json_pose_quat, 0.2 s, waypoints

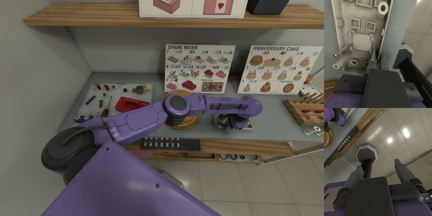R 341 -320 375, 0 0 -100, 0 -100 0, 94. L 548 -129 19, 0 0 -100, -89 -45 0, 14. Base. Head 31 55. Camera 112 36 625, 49 30 -82, 52 -86 0
{"right": {"position": [0.341, -0.320, 0.375], "rotation": [0.000, -1.000, 0.000, 0.000], "gripper": 0.094}, "left": {"position": [0.548, -0.129, 0.019], "rotation": [0.001, -0.853, 0.522, -0.001], "gripper": 0.014}, "base": [0.000, 0.000, 0.000], "head": [0.541, 0.962]}

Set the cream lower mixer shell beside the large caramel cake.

{"head": [0.539, 0.962]}
